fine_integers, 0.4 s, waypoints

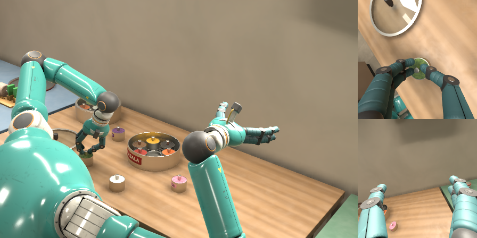R 496 -244 402, 92 40 -7, 37 -90 -22, 126, tips 0 -75 146, 12 74 147, -12 74 147. L 313 370 58, -17 40 -90, 89 -32 -31, 10, tips 0 14 146, 12 -13 147, -12 -13 147. Base. Camera -294 -1115 935, 50 75 -42, 85 -53 6
49553,-24425,40205,-20232,-1880,-18011,12610,0,-7488,14559,1152,7362,14674,-1151,7362,14674,31274,36983,5843,-22497,-14928,-1109,1034,0,1406,14564,1151,-1349,14657,-1152,-1327,14727,0,0,0

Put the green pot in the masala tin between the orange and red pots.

49544,-24421,40209,-20230,-1881,-18013,12610,0,-7487,14560,1151,7360,14675,-1151,7360,14675,31239,36938,5564,-22507,-14925,-1107,428,0,1309,14540,1151,-617,14660,-1152,-1081,14621,-10,10,0
